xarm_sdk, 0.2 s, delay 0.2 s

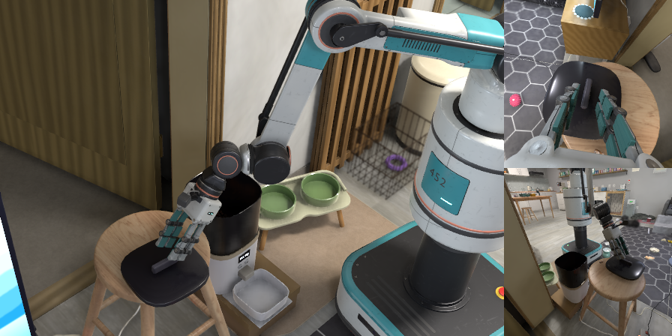R 711 -285 530, 59 3 -80, 5 -100 0, 40. Camera 1275 722 1851, -45 -58 -68, -82 57 6
arm.set_servo_cartesian([711.0, -285.3, 530.0, -179.6, -36.5, 2.6])
arm.set_gripper_position(283)

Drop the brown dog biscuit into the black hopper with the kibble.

arm.set_servo_cartesian([672.8, -306.7, 542.2, -178.6, -23.8, -2.6])
